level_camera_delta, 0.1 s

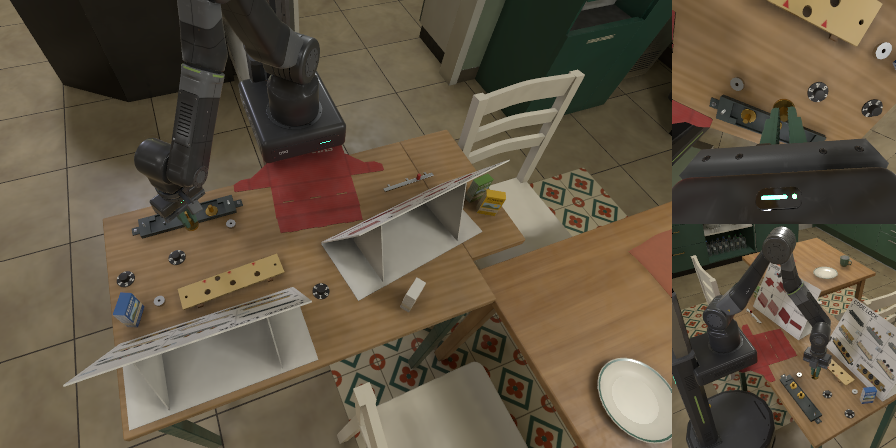R -329 864 552, 0 100 0, -63 1 -77, 11. Base. Camera 1770, 4 84 54, 100 -4 0

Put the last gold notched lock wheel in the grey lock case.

R451513522500471501489
